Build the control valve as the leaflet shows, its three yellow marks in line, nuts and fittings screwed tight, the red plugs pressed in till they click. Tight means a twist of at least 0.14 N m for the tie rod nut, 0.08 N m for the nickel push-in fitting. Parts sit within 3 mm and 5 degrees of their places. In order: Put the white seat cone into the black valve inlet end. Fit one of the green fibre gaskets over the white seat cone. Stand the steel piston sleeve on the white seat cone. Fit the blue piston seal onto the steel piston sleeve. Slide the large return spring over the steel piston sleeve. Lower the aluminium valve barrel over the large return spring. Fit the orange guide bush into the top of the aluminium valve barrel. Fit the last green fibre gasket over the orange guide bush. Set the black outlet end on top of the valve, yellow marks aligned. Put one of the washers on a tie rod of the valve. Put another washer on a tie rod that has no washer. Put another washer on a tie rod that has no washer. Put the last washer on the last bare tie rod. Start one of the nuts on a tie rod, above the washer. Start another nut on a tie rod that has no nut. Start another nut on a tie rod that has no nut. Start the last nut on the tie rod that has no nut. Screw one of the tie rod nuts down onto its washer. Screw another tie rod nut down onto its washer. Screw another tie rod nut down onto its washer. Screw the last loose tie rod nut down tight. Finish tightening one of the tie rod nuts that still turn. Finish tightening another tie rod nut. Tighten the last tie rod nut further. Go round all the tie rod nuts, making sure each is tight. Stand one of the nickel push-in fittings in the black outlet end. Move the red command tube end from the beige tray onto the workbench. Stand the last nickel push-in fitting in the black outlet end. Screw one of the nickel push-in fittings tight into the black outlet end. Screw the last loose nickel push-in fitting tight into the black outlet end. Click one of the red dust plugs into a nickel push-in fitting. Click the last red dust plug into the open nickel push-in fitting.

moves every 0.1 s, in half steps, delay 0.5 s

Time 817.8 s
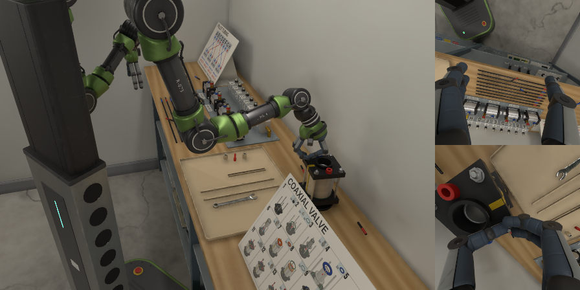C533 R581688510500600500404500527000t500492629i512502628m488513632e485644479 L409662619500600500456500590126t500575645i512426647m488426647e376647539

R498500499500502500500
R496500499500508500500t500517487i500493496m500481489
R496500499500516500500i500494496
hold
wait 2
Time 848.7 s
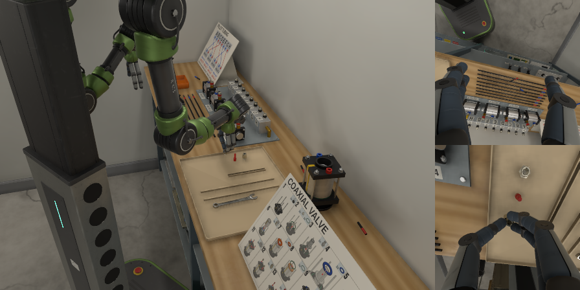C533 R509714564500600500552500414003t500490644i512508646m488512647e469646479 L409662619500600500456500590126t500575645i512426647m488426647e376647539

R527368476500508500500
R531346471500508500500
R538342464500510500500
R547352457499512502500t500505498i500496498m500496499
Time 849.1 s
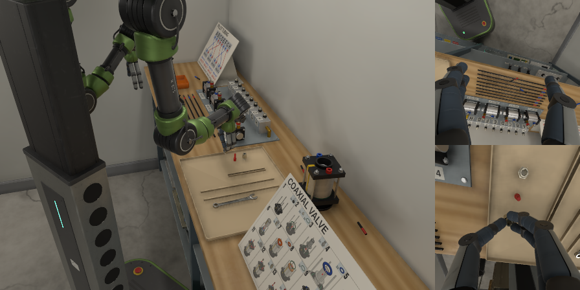C533 R510712564500600500551500414003t500490645i512507646m488512647e469646479 L409662619500600500456500590126t500575645i512426647m488426647e376647539

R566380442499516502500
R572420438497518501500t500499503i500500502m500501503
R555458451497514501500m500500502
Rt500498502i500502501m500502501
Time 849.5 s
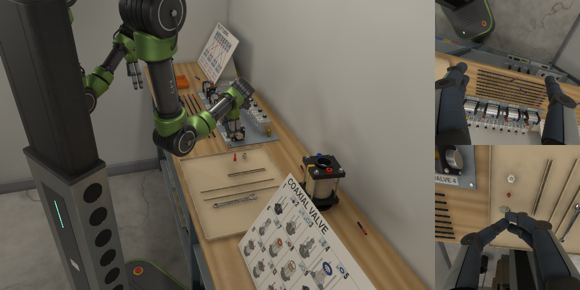C533 R514693561500600501548501412000t500495643i512504645m488505644e468647478 L409662619500600500456500590126t500575645i512426647m488426647e376647539

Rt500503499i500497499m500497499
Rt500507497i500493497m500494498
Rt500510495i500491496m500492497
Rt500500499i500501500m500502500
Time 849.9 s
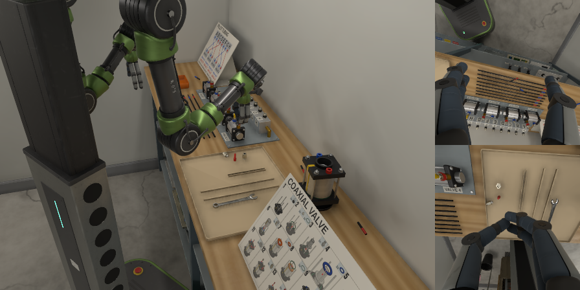C533 R523675553499600501541501409000t500495644i512505646m488505646e471646479 L409662619500600500456500590126t500575645i512426647m488426647e376647539

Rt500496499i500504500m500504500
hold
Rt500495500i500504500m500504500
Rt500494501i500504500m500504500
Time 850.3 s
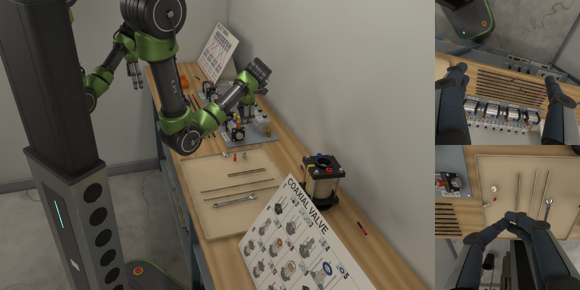C533 R526674551499600500538501408000t500496644i512503646m488504646e473646479 L409662619500600500456500590126t500575645i512426647m488426647e376647539

Rt500493501m500504500
Rt500493501i500504500m500504500
Rt500493501m500505501
Rt500493501i500504500m500505501
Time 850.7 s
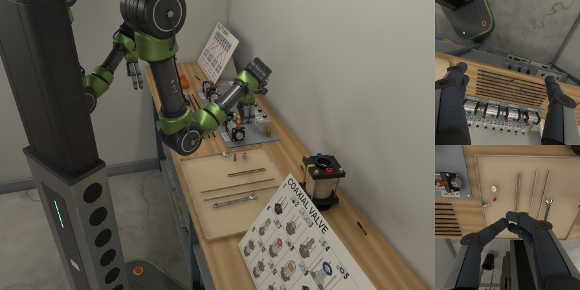C533 R526674551499600500538501408000t500493643i512506646m488507646e473646479 L409662619500600500456500590126t500575645i512426647m488426647e376647539

Rt500493501i500504500m500505501
Rt500494500i500504500m500505500
Rt500496500i500505500m500505500
Ri500505500m500505500
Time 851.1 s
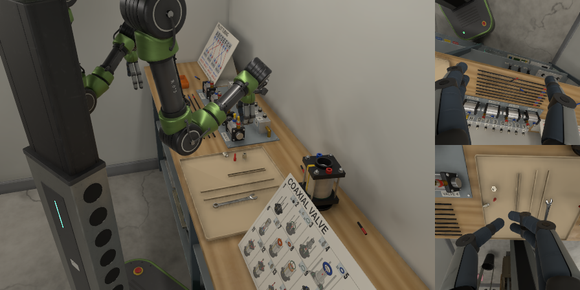C533 R526674551499600500538501408007t500486644i512510646m488511646e473646479 L409662619500600500456500590126t500575645i512426647m488426647e376647539

Ri500506500m500506500
Ri500506501m500506501
Rm500506501
R495506502500492500500m500506501
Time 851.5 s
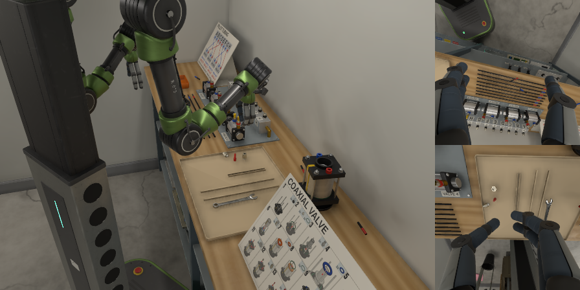C533 R526674551499600500538501408022t500477645i512515646m488517646e473646479 L409662619500600500456500590126t500575645i512426647m488426647e376647539

R491516508500482500500m500506500
R484534516501460498500m500505500
R476554526500438494500m500505500
R467572533503418491500m500506500
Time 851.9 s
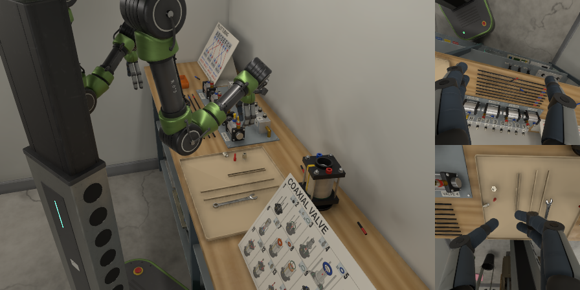C533 R526674551499600500538501408029t500476645i512521646m488523647e473646479 L409662619500600500456500590126t500575645i512426647m488426647e376647539

R463582540506408487500m500506500
R460586541507402486500m500506500
R460588541506400483500m500505499
R460588541503400486500m500505499
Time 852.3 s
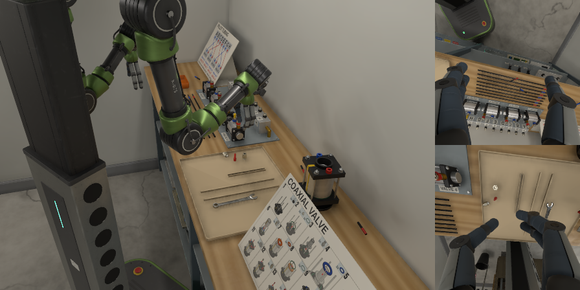C533 R525677552500600500549500413033t500476645i512523647m488530647e473646480 L409662619500600500456500590126t500575645i512426647m488426647e376647539

R460588541498400487500m500504499
R460586541496402488500m500503500
R461586540496404486500
R467576535495418490500
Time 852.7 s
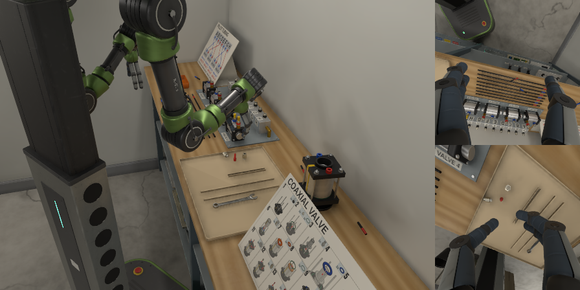C533 R520688557505600503580498440036t500476645i512523647m488535647e474645483 L409662619500600500456500590126t500575645i512426647m488426647e376647539

R474566525491438495500
R483548518482462504500
R494532511470480513500
R498518506470492513500
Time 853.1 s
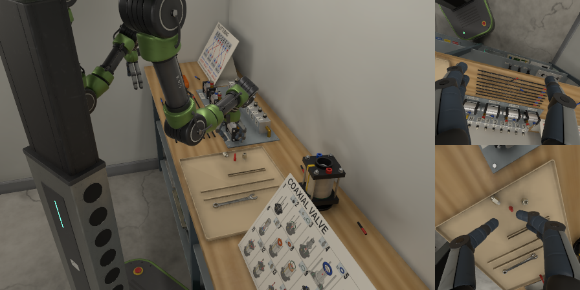C533 R515702564510599507599490489038t500476645i512523647m488540646e476644489 L409662619500600500456500590126t500575645i512426647m488426647e376647539

hold
R499502497490500505500
R499498497
hold
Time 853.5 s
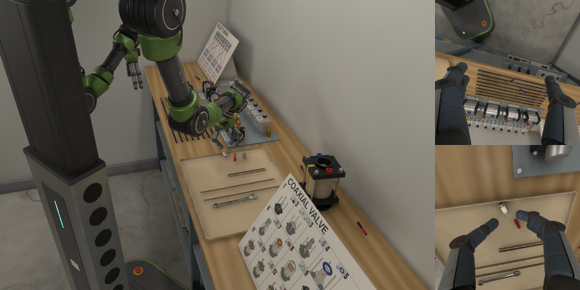C533 R510714569510599505595489528039t500476645i512523647m488541647e478642497 L409662619500600500456500590126t500575645i512426647m488426647e376647539

hold
hold
hold
R501508498
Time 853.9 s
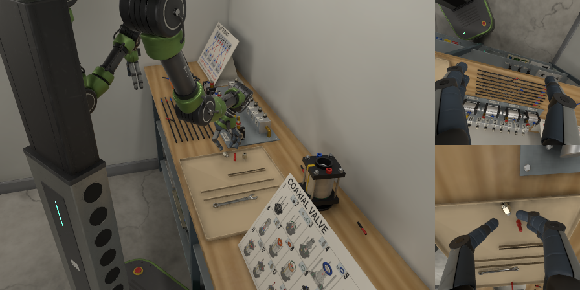C533 R510716570506600494595497531039t500476645i512523647m488541647e482637506 L409662620500600500456500590126t500575645i512426647m488426647e376647539

R499518497500502500500
R499532496
R499540496500504500500
R499544496
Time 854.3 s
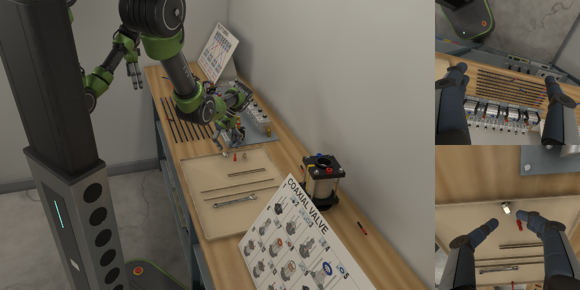C533 R510715570505600493595497531039t500476645i512523647m488541647e483637506 L409662619500600500456500590126t500575645i512426647m488426647e376647539

R499542497
R501534498
R499522497
R499512497
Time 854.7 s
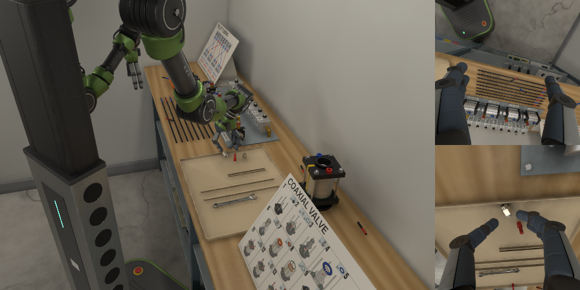C533 R510718570505600493595497530039t500476645i512523647m488541647e483637507 L409662619500600500456500590126t500575645i512426647m488426647e376647539

hold
hold
hold
Rt500499501
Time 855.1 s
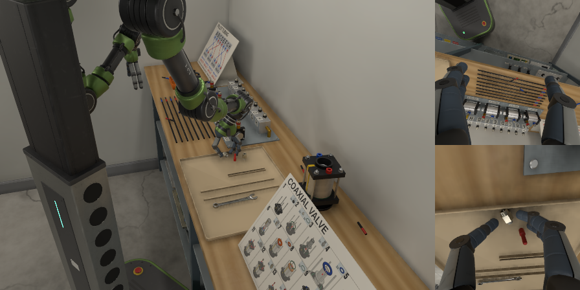C533 R510725569505600493596497529039t500476645i512523647m488541647e485635509 L409662619500600500456500590126t500575645i512426647m488426647e376647539

Ri500501500
Rt500499502
hold
hold
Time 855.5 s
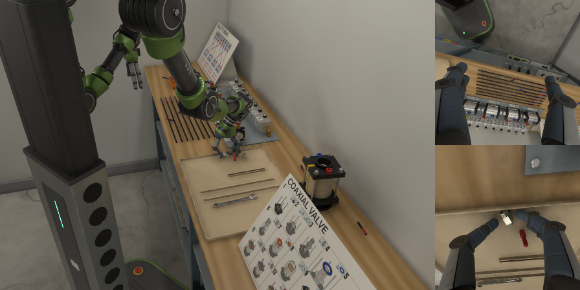C533 R510726569505600493596497529039t500476645i512523647m488541647e485635510 L409662619500600500456500590126t500575645i512426647m488426647e376647539

Rt500498501i500499500
Rt500497500
R499504497497500501500t500497499
R499502497497500503500t500497498
Rt500497498
R499500497497500501500i500501500
Rt500501501
Ri500502501
Rt500502501
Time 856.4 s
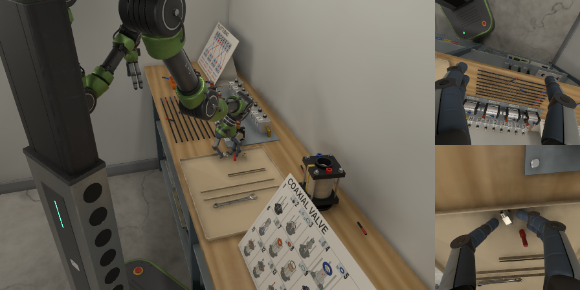C533 R510725569504600493596498529039t500476646i512523647m488541647e485634510 L409662619500600500456500590126t500575645i512426647m488426647e376647539

Ri500502502
Rt500501500i500503502
hold
Rt500508501i500502501
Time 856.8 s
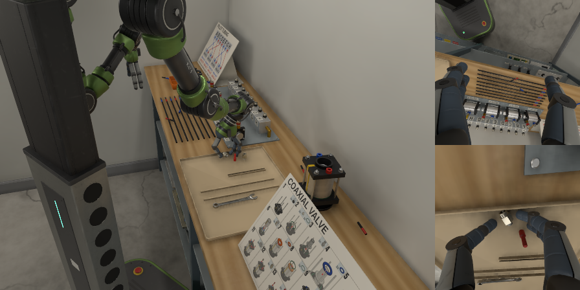C533 R511726570503600492596499529041t500473644i512522646m488541647e486634511 L409662619500600500456500590126t500575645i512426647m488426647e376647539

Rt500506502i500495501
Rt500507501
Rt500509499
Rt500510498
Rt500507499
hold
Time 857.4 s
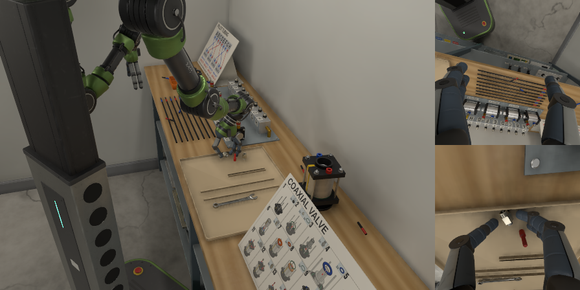C533 R511725570504600491596499529038t500477645i512522647m488541647e486634511 L409662619500600500456500590126t500575645i512426647m488426647e376647539

Rt500503500
Rt500503499
hold
Rt500502498
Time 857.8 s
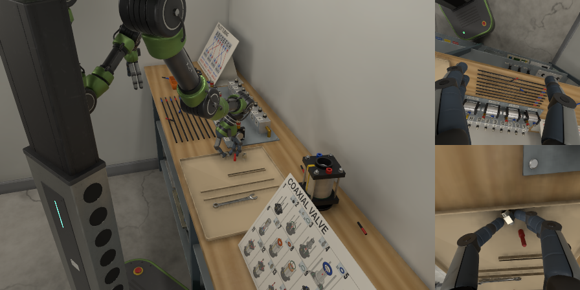C533 R511725570504600492596499529026t500487646i512520648m488541647e486634511 L409662619500600500456500590126t500575645i512426647m488426647e376647539

hold
Rt500501498
hold
Rt500500499
Rt500500501
R495504496503500497500t500499502
R496504494506500494500t500501502
Rt500502502
R496502494504500495500
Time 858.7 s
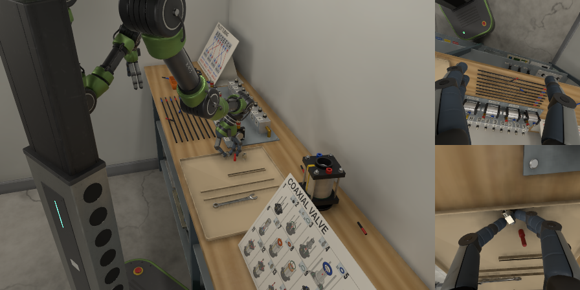C533 R511725570504600492596499529024t500490644i512520648m488541647e486634511 L409662619500600500456500590126t500575645i512426647m488426647e376647539

hold
Rt500501499i500496500
Rt500499498
Rt500495499
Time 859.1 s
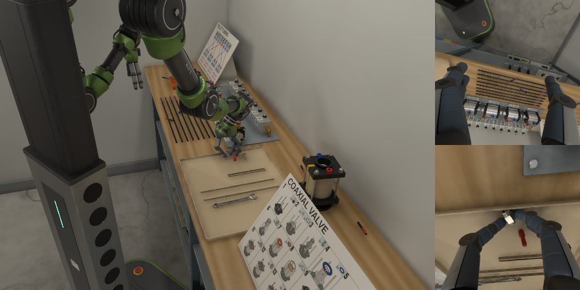C533 R511725570505600493596497529025t500489646i512520648m488541647e485635510 L409662619500600500456500590126t500575645i512426647m488426647e376647539

Rt500495498i500496500
hold
Rt500500499
Rt500506500i500490497
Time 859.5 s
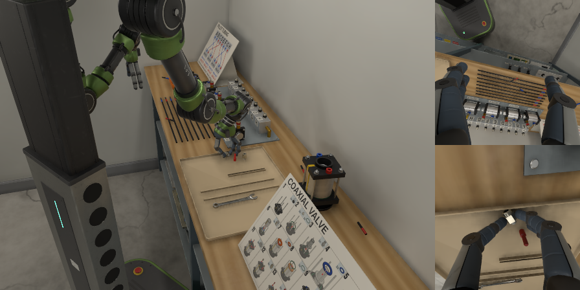C533 R510725569507600495596495529024t500491647i512521649m488541647e484636508 L409662619500600500456500590126t500575645i512426647m488426647e376647539

Ri500489497
Rt500506500i500490497
R499502497t500507500
hold
